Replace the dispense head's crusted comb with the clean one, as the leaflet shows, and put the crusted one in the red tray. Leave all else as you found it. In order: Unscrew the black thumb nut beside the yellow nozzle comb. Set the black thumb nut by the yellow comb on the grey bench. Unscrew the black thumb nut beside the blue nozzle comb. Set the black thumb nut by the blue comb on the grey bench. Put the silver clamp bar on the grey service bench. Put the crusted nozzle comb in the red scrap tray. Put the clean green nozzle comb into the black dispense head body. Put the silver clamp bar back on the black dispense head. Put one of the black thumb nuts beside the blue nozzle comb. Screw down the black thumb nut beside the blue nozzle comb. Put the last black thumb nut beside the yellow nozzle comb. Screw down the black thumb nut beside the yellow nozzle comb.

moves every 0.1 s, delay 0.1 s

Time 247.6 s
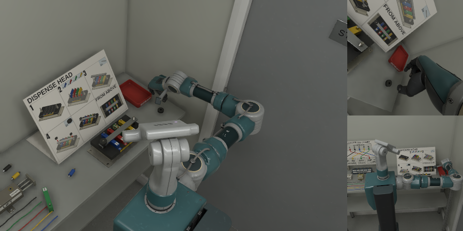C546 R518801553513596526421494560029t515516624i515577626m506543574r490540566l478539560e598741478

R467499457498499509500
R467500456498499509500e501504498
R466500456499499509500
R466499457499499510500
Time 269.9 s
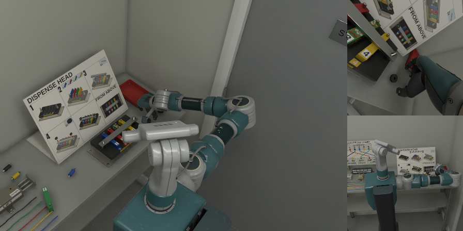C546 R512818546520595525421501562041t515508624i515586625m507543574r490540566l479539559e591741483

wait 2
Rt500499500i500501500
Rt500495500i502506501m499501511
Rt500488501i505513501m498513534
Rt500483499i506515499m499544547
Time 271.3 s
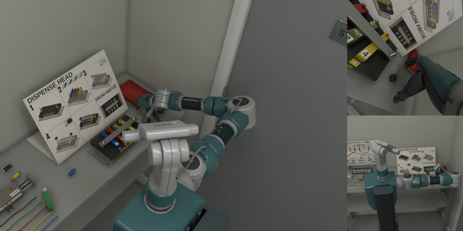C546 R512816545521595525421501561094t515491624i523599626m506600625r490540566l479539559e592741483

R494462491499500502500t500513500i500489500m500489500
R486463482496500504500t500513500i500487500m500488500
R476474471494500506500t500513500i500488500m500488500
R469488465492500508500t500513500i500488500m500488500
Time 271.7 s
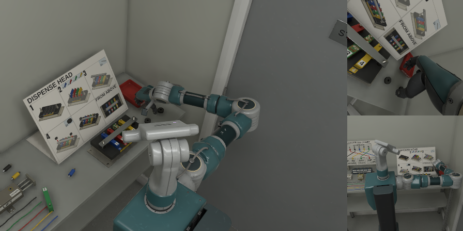C546 R508803541516596522421499561061t515508624i523583625m506585625r490540566l479539559e594741481

R466495462492499508500t500511500i500490500m500488500
R467499461491499509500t500509500i500495500m500495500
R467500461491500509500t500502500i500497500m500496500
R469502464492500508500t500502500i500498500
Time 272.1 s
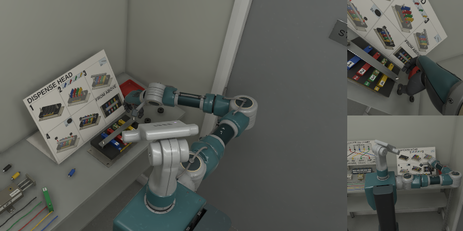C546 R494801525505599510421497561037t515521624i523573625m506573625r490540566l479539559e590740484

R473506469494500507500t500502499i500497499m500497499r500500499
R481511478495500505500t500501500i500499500m500499500r500501500
R490513487497500503500t500504500i500498500m500498500
R497510494t501510499i500496500m500495499r500500497l500500498
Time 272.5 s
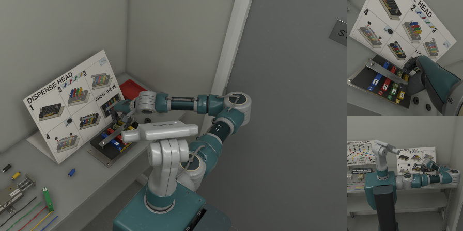C546 R484804514496600502421496562033t515522624i523570625m506571625r490540566l479539559e586740487

Rt500500501i500501500m500501500r500499500l501500500
R500500498500500501500t500497500r500500501l500500501
hold
hold
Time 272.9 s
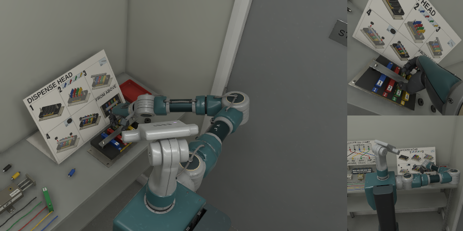C546 R483806513495600502421495562031t515524624i523571625m506571625r490540566l479539559e586740487

Rt500499500
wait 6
R500507498t500502500m500499500
R500514498501500499500t501508499i500497500m500496499r500500498l501500498
R500516498t500502500i500499500m500499500r500500499l501500500
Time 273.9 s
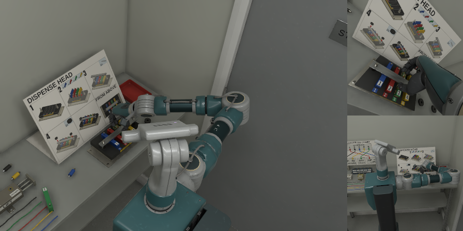C546 R483808513495600502422495562032t515524624i523571625m506571625r490540566l478539560e585740487

R500513498t500498500
R500507498r500500501l500500501
R500502498
hold
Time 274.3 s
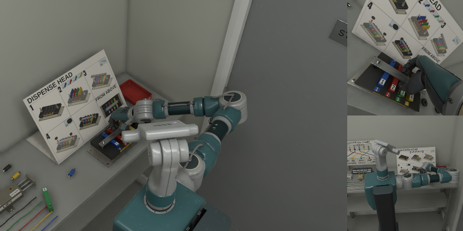C546 R483812513496600502421495562030t515524624i523570625m506570625r490540566l479539560e584741488

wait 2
Rt500504500i500496500m500496500
hold
Rt500504500
Rt500503500i500496500m500496500
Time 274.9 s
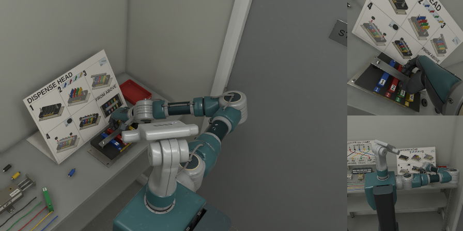C546 R483812513496600503421495562025t515527624i523567625m506566625r490540566l479539560e584741488

Rt500498500i500496500m500496500
Rt500498500i500495500m500496500
Ri500495500m500501500
Ri500495500
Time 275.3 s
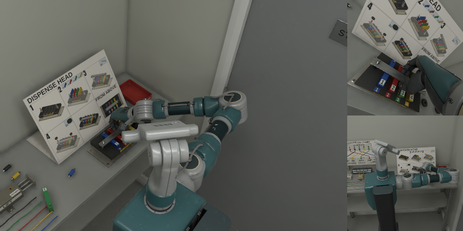C546 R483812513495600503421495562023t515525624i524564626m506563625r490540566l479539560e584741488

Ri500494500
Ri500493499
Rt500506499i499496498m500498499
Rt501517496i498492497m500493498r500500497l500500498
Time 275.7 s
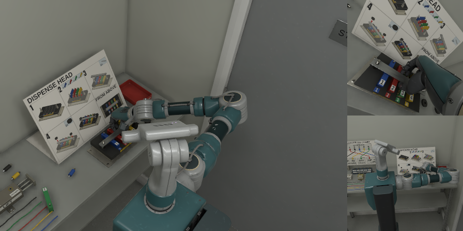C546 R483812513495600503422495562023t515525624i524561626m506565625r490540566l479539560e584741488

Rt502526492i497487495m500488496l501500497
Rt503527491i498485495m500489496r500500497
Ri498483494m499489495r500500497l501501497
Rt503526491m499488495r500500497
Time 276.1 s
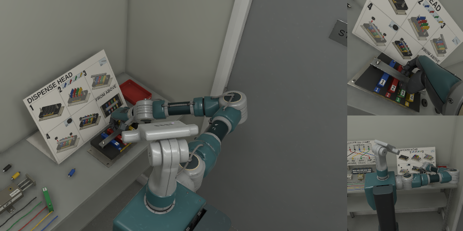C546 R483812513495600503422495562018t515528624i524561626m506562624r490540563l479539556e584741488

Rr500500497l500500498
Rt503527490r500500497l500500498
R501502497500499499500
Rm499489495r500501497l500501498
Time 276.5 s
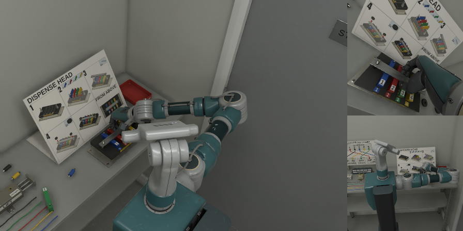C546 R483812513496600503421495562018t515528624i525561626m506562624r490540559l479540554e584741488

R501499498
R501493498
R501487498r500501499l500501499
R500483498
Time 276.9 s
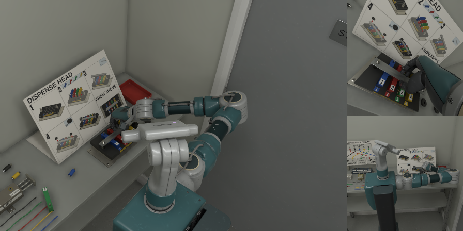C546 R483810513496600502421495561018t515528624i525561626m506562624r490541557l478541552e585740488

R500482498
R500481498r499501499l500500499
R505480503
R513479512
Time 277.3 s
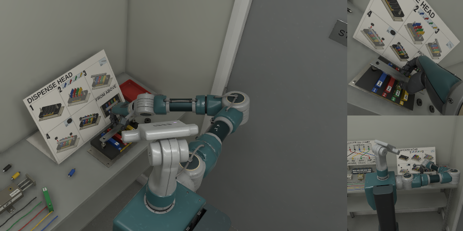C546 R483804513496600502421495561018t515528624i525561626m506562624r490542556l478542551e586740487

R522482523
R530489533500501500500
R535497538t502513495i498493498m500493498r500501500
R537500540t502512495
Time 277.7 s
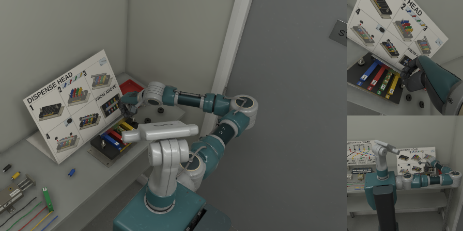C546 R495798526496600502422496562000t515544619i523551623m505552620r490543556l478542551e593740482

R530499533t500492505i501502503m501504505r500498510l501498509e510502490
R516499517t500494505i501500502m501503505e504503496
Rt500497503i501498501m501501503r500498508e501502499
R499500497501500500500t500503501i500498500m500496501
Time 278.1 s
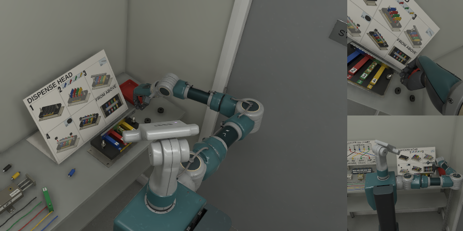C546 R503798536496600502421496562000t515539624i524552626m506554626r490540566l479539559e596740480

Rt500503499i500498499m500498499
Rt501514495i498493497m499493496r500500498l500500498
Rt502522491i497489495m499490494
R494499495t502515494i498494498m499494497
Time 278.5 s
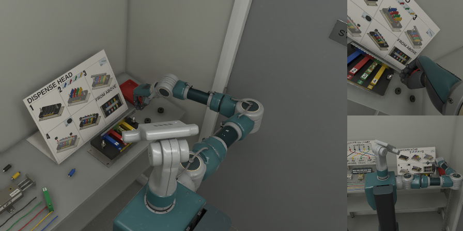C546 R502798535496600503421495562000t515544623i524550625m506550624r490540565l478539558e596740480

R484499489500499500500t501499499i500505500m500506500l501500500
R471499481t500484501i500513500m500516501r500500502l501500501
R462500475499498499500t500480501i501517500m500518501
R460503474t500484501i500514500m500512501l500500501
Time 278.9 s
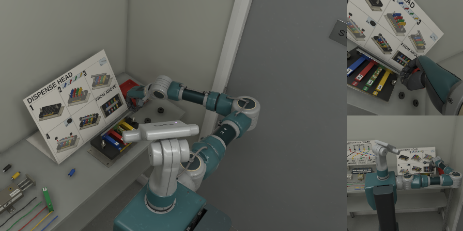C546 R492798529496600502421496561016t515532624i524561625m506564625r490540566l479539559e591740484

R465507477t500493501
R477510485500499500500
R489512491
R497509496
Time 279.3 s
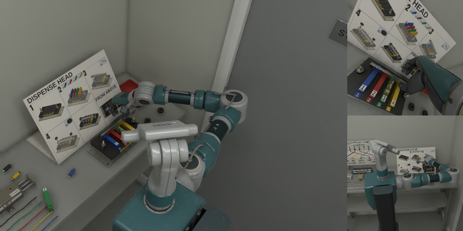C546 R482802523497600501420497559029t515525625i524569625m506569625r490540566l479539559e583740489

R500504498
hold
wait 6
R500506499
R500513499
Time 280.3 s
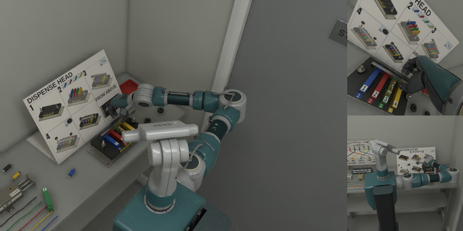C546 R482804523497600502420496559029t515525625i524569625m506569625r490540566l479539559e583740489

R500516499500500499500
R501513499
R501507499
hold
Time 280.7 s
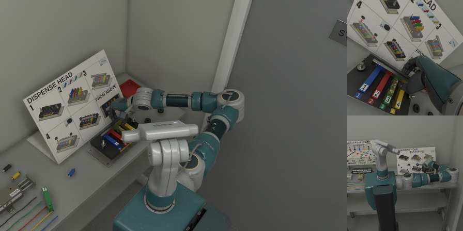C546 R482810523498600501420497559029t515525625i524569625m506569625r490540566l479539559e581740489

hold
hold
Rt500507499i500497500m500495500
hold
Rt500506500i500497501m500495500
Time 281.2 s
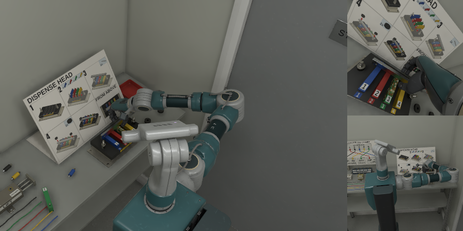C546 R482810523498600501420497559023t515528624i524567625m506566625r490540566l479539559e581740489

Rt500503500i500497500m500495500
Rt500503500i500495500m500495500
Rt500504500i500495500m500495500
Ri500496500m500495500
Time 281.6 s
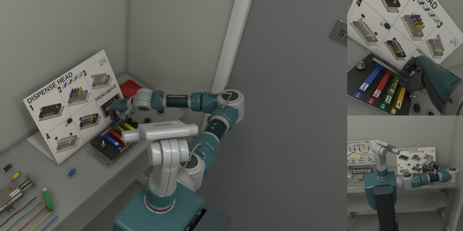C546 R482810523498600501420497559013t515533624i524563625m506560625r490540566l479539559e581740489

Rt500504500i500495500m500495500
Rt500504500i500495500m500495500
Rt500499500i500495500m501500500
Ri500495500
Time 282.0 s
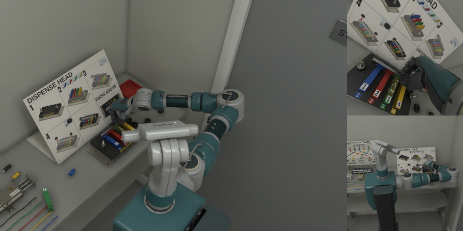C546 R482810523498600502420497559005t515536625i524557626m506556626r490540566l479539559e581740489

Rt500503499i500499500m500498499
Rt501515496i499495498m499492497r500500498l500500499
Rt502525491i498491496m499488495r500500497l500500497
Rt503530487i497487494m499486492l501500497
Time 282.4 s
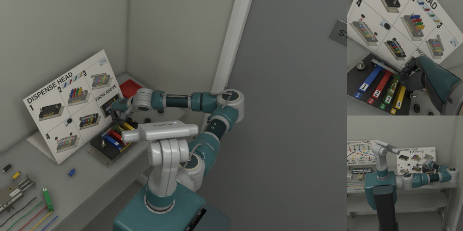C546 R482810523498600501420497559003t515537624i524555626m506555626r490540565l478539559e581740489

Rt503528487r500500497
Rt503528487i497486494m498485492r500500497l501501498
Ri497487494l500500498
Rr500500497l500500498
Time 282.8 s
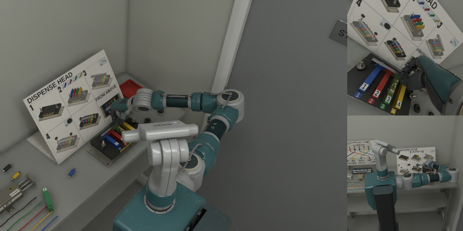C546 R482810523498600502420497559002t516537624i525554625m510555625r490540561l479540555e581740489

Rl500500498
Rr500501497l500501498
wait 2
Rt503528487r500501499l500501498
R500495499
R500489498
